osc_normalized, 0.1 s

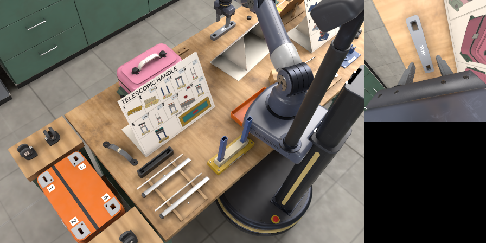R 628 -312 903, 0 1 -100, -99 11 0, 56. Base. Camera -183 954 2189, 36 -41 -84, -76 -65 0

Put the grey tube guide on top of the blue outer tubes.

[-0.003, -0.009, -0.018, 0.000, 0.000, 0.000, -0.02, 0.000, 0.000, 0.000]
